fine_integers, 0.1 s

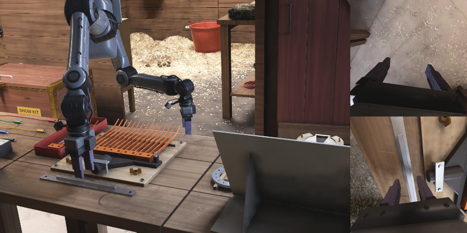R -28 -838 907, 0 0 -100, 51 86 0, 44. L 385 -72 699, 0 0 -100, 0 100 0, 94. Base. Camera 143 -2182 1561, 8 93 -35, 99 -11 -6
-2820,-83791,90683,8296,30286,43,4444,38522,-7216,69905,10,31415,6,9400,0,0,0

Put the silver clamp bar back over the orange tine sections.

-2808,-83690,89633,8298,30286,23,2644,38535,-7202,69900,9,31415,4,9400,10,-6,3
